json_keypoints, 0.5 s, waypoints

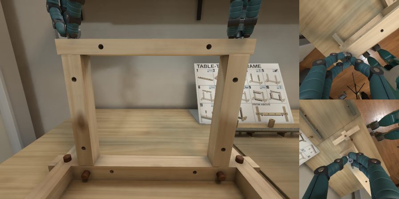R 464 -164 325, 0 1 -100, -86 50 0, 4, tips 0 -11 145, 12 6 145, -12 13 147. L 462 142 326, 0 0 -100, -68 -73 0, 2, tips 0 9 144, 12 -17 147, -12 -3 145. Base. Head 0 15. Camera 201 0 265, 96 0 -27, 0 -100 0
{"right": {"points": [463.7, -164.8, 444.8, 473.7, -170.0, 324.8, 453.4, -158.2, 324.9], "thumb": [0.0, -11.0, 144.9], "index": [11.5, 5.9, 145.4], "middle": [-11.5, 13.3, 146.7]}, "left": {"points": [461.9, 141.9, 445.6, 454.7, 133.9, 325.6, 469.7, 150.2, 325.6], "thumb": [0.0, 9.3, 144.4], "index": [11.5, -16.6, 146.8], "middle": [-11.5, -3.1, 144.7]}, "base": [0.0, 0.0, 0.000], "head": [0.000, 0.269]}

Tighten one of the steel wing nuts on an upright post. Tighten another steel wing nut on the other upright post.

{"right": {"points": [460.6, -163.9, 443.6, 460.1, -173.1, 323.5, 462.0, -153.2, 323.6], "thumb": [0.0, 9.0, 135.0], "index": [11.5, -5.4, 140.4], "middle": [-11.5, -5.8, 138.6]}, "left": {"points": [463.9, 144.5, 445.7, 454.5, 147.7, 325.7, 473.7, 142.0, 325.7], "thumb": [0.0, -8.5, 134.6], "index": [11.5, 2.4, 138.8], "middle": [-11.5, 8.9, 138.7]}, "base": [0.0, -0.1, 0.000], "head": [-0.002, 0.269]}
